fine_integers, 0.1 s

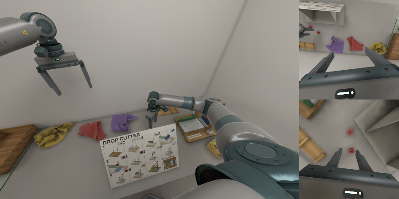R 541 -283 919, -1 0 -100, -51 86 0, 56. L 683 99 1285, 0 0 -100, 0 100 0, 128. Base. Camera 133 -41 1571, 68 -35 -65, -46 -89 0
54057,-28324,91944,8226,-30229,-31,5633,68255,9942,128474,9,-31396,-38,12800,0,0,0

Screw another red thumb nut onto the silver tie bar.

54923,-25620,90725,8916,-30150,-50,5633,68253,9971,128469,7,-31402,-35,12800,3,6,-2
